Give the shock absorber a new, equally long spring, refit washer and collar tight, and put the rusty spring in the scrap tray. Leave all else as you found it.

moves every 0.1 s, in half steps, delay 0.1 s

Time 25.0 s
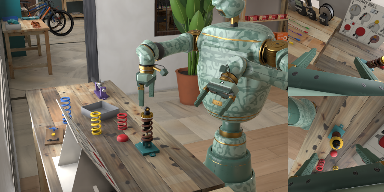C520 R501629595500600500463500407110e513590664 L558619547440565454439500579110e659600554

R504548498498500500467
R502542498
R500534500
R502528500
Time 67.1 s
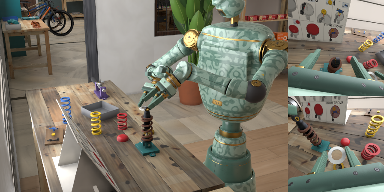C520 R496655640451562439422501563051e513633746 L499633592422561485481500598088e606612572

R495578579500516500500 L495546508500506502500
R497584572500514500500 L502524502
R498584562500512500500
R499576540500508500500
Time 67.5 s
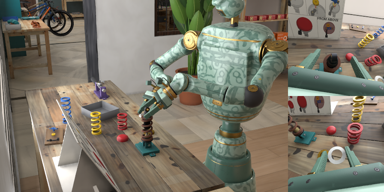C520 R495672656444561444429500571051e520631759 L497642594421561487484500599088e607615574

R499560520
R500538506502502500500
R502520502502502500517
R502508500 L500500500
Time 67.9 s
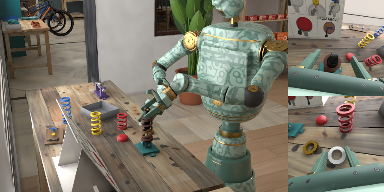C520 R495683660443562446431500573051e522633760 L498642594421561487484500599088e607615574

hold
hold
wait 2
L502510496500500500480
L502524494
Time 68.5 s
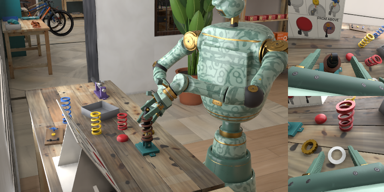C520 R495684660442562446432500573068e523633760 L497642594421560487484500599088e607616574

L503532492
L502532494
L502528498
L500520502
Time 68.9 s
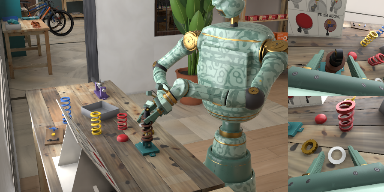C520 R495684660442562446432500573068e523633760 L498649592421561487484500599068e608618574

L500510502
hold
L502500500
L502500500500500500475
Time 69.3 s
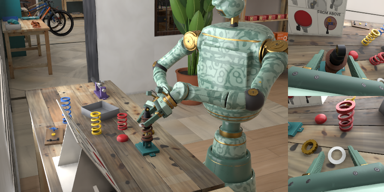C520 R495684660442562446432500573068e523633760 L498651592421561487484500599068e608619575

hold
hold
hold
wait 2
R500486500500500500522 L500482500500500500490
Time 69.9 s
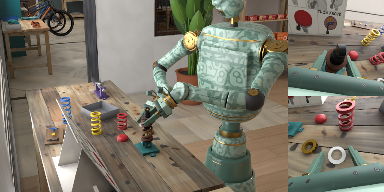C520 R495684660442562446432500573068e523633760 L498651592421561487484500599050e608619575

R500468500 L500464500
R492442497 L500436500
R479422493498502500500 L502418500
R459418487498504500500 L502408500
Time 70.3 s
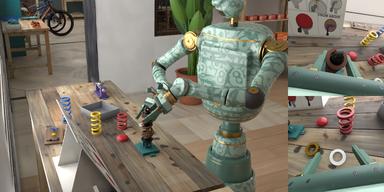C520 R493675659442562446432500573090e519629760 L498642592422561487484500599050e607614572

R442426478500504500500 L500406500
R428438471500504502500 L498408500
R418450468500506502500 L500410500e486460497
R411462466500506500500 L502418500498498502500e488462497
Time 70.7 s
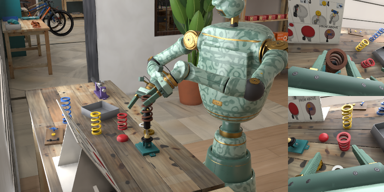C520 R480660654440561448434500575090e512626754 L498623592422561488484500599050e605604570

R409468466500506502500 L504428496e494464494
R407476464 L517456481500496500500
R407480464500504502500 L533484462500494500500
R407482462500506502500 L552506440500490500500
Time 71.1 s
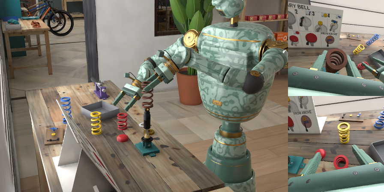C520 R460654647438561450437500578090e506626743 L500611590422561486482500598050e607599567

R409486464500506502500 L563522425500484500500
R411492466 L569534419500482500500
R418498470498504502500 L569540421500482500500
R442506478 L567546425500480500500
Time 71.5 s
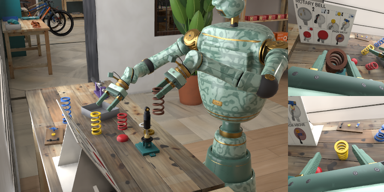C520 R441652639436561452440500580090e502625731 L513617574424560477471500596050e622603560

R469512488 L563554427500480500500
R486510497 L561562432500482500500
L556568438500482500500
L548576447500482500500
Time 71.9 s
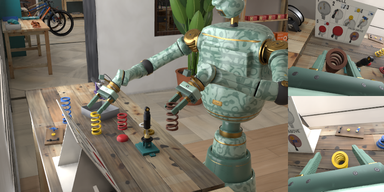C520 R434653636436560453441500581090e502625727 L527629559427560467459500591050e636609558

L539578455500484500500
L526562470500490500500
L517542483500494500500
L508518495
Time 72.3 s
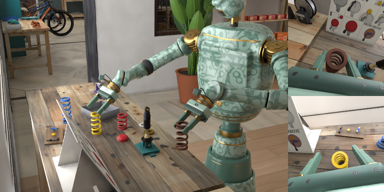C520 R434653636435560453441500581090e502625727 L534644550431560460450500586050e642614559

L504504500
L502498502
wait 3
L500496502
hold
L502496502
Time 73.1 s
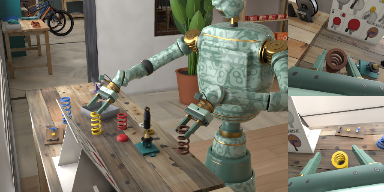C520 R434654636435560453441500581090e502625727 L534645550431560459449500586050e643615559

L502496502
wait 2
R500510502500500500480
R500522504
R500528506e510514499
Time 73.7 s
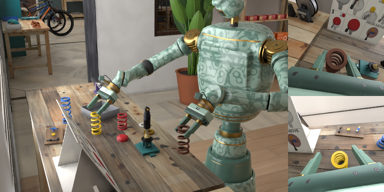C520 R434656637435560453441500581070e502626727 L534645550431560459449500586050e643615559

R500530506e510514499
R500530506e508512499
R500526502
R500518500
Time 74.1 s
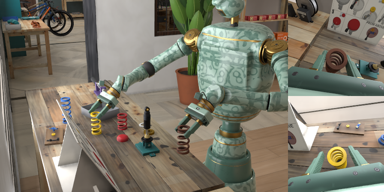C520 R434662638435560453441500581070e504628727 L534645550431560459449500586050e643615559

R502514502
R502508502
hold
hold
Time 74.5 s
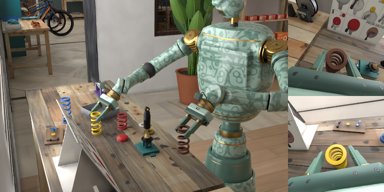C520 R434664638435560453441500581070e504629727 L534645550431560459449500586050e643615559

R500498500500500500473
hold
hold
R502498502
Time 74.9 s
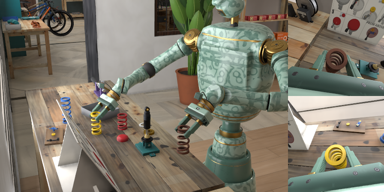C520 R434664638435560453441500581050e504629727 L534645550431560459449500586050e643615559

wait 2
R500498502500500500490
hold
R500490502
R502476502
R508450495500498500500
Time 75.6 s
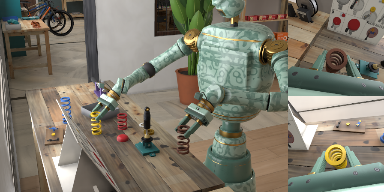C520 R434664638436560453441500581050e504628727 L534645550431560459449500586050e643615559

R521426485500494500500
R532410476500490500500
R542404471500486500500
R546404467500484500500
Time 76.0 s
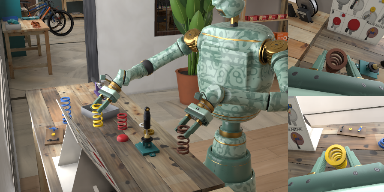C520 R439648634438561450437500578050e501623728 L534645550431560459449500586050e643615559

R548404465500484500500
R550408464498484500500
R552406462498482502500e486478475
R555410460500482502500
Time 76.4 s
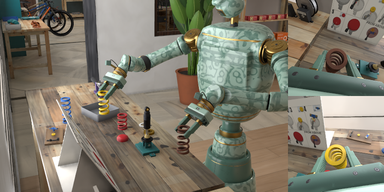C520 R449629627445561443428500570050e497617724 L534645550431560459449500586050e643615559

R561418456500482500500
R569426451498484500500
R575436447498484500500
R580450444500482500500
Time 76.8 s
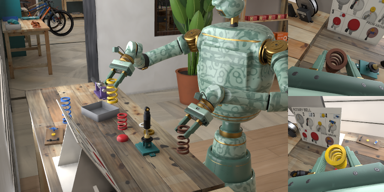C520 R462613617452560436420500560050e495612715 L534645550431560459449500586050e643615559

R586464440500482500500
R588478440498482500500
R588490440498484500500
R586500440500484500500e518510441
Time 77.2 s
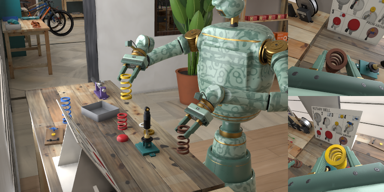C520 R480607604461560431413500549050e496610703 L534645550431560459449500586050e643615559

R584510442500486500500
R571514453498490500500
R550512468498494500500
R529506484
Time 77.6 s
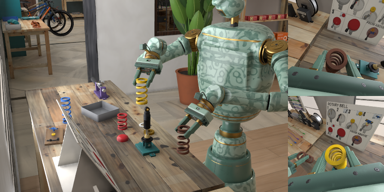C520 R496610592467560427409500542050e500613693 L534645550431560459449500586050e643615559

hold
hold
hold
hold
R502508502502500500500
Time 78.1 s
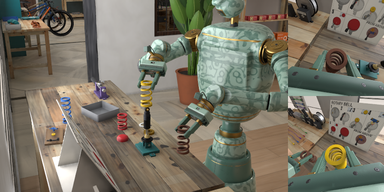C520 R498611591467560427409500541050e501613692 L534645550431560459449500586050e643615559

R502522504
R502532504
R502536502
R502542502
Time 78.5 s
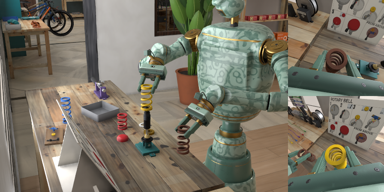C520 R498617591468561428409500541050e502616694 L534645550431560459449500586050e643615559

R502546502
R502552502
R502556502
R502564504e515536515
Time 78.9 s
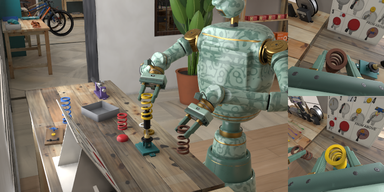C520 R498629591467561428409500541050e503622697 L534645550431560459449500586050e643615559

R502570504e517538517
R502570502e517534517
R502568502
R502558502
